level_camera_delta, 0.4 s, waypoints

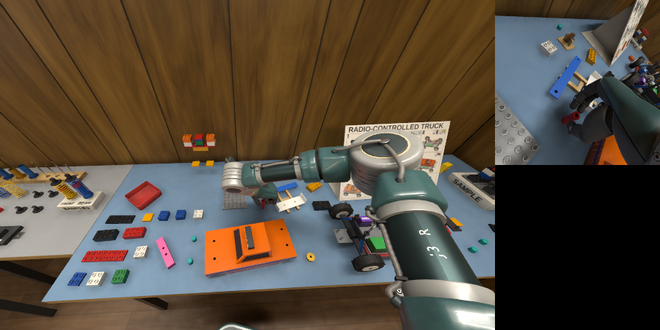R 59 524 372, 3 100 2, 91 -3 41, 20, tips 15 29 124, 24 64 125, 6 65 125, -10 40 66, -21 39 60. Base. Camera 1391, 0 68 74, 100 0 0

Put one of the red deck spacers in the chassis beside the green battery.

R500500500500500500488t500506500i500492500m500494500r500500500l500500500 B500500500
